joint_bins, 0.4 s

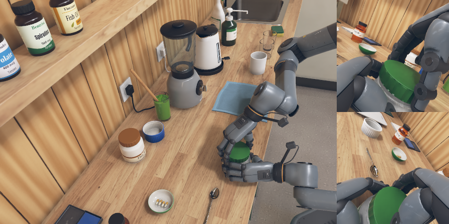R joints 18 53 -38 119 22 -70 55, 551 -204 994, 1 0 -100, 100 2 1, 79, tips 16 -2 125, 28 93 125, 6 94 125, -13 40 63. L joints 21 4 -42 65 -128 0 -145, 552 -206 949, 17 -91 -39, -98 -12 -15, 86, tips 17 10 122, 28 -93 125, 6 -93 126, -17 -91 121. Torso joints 783. Camera 905 314 1721, -19 -74 -65, -93 34 -11

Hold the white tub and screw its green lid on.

135 95 122 116 87 65 196 169 128 128 128 128 128 128 128 127 128 128 128 126 128 128 128 128 128 128 128 190 128 128 128 128 128 128 128 128 128 128 128 128 128
